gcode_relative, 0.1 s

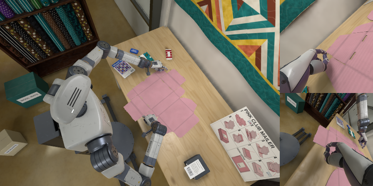R 368 -90 842, 0 0 -100, -3 100 0, 0, tips 33 78 95, 29 110 121, 5 41 64, -10 38 59, -22 38 55. L 671 290 824, 28 -6 -96, -94 20 -29, 0, tips 33 -78 94, 29 -110 121, 6 -41 64, -10 -38 59, -22 -37 55. Base. Camera 217 -315 2021, 15 37 -92, 90 -43 -2

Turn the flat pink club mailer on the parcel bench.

T1 G91 G1 X-0.1 Y-0.5 Z-7.1
T2 G91 G1 X-0.4 Y0.3 Z-8.1
